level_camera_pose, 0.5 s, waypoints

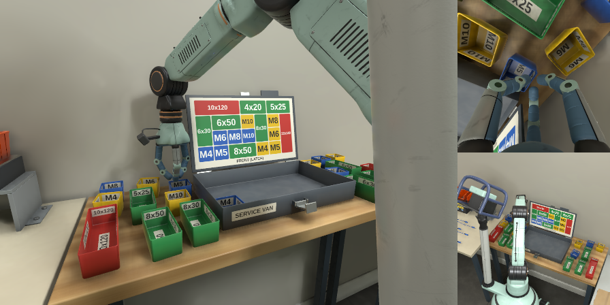R -153 209 604, 0 100 -1, -41 1 91, 14, tips 0 -14 147, 13 8 147, -14 8 146. Base. Camera 268, 0 23 97, 100 0 0
R462552401500600499459501591014t500500500i500500500m500500500 B500500500

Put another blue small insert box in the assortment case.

R461556401500600499459501591002t500503499i497498501m508495500
